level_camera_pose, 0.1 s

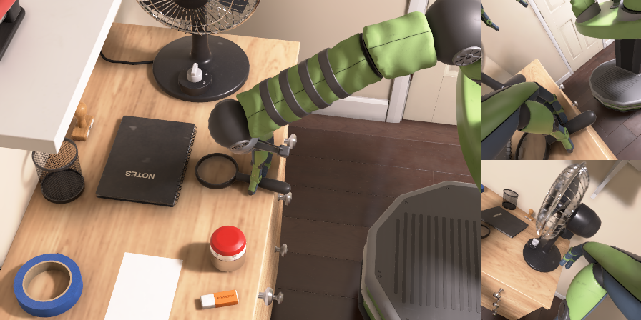R 157 959 1329, 0 100 0, -99 0 16, 118, tips 15 -28 141, 23 110 144, 6 110 144. L 35 1153 981, -2 100 -7, -32 -7 -95, 29, tips 15 -19 147, 22 -62 143, 6 -64 143. Camera 1168, 0 75 67, 100 -1 0
R539740582500600500401500516118t500500500i500500500m500500500 L509788495498600493468493405029t500500500i500500500m500500500

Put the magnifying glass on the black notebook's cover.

L509789495498600493468493405021t500496500i501504501m500505500
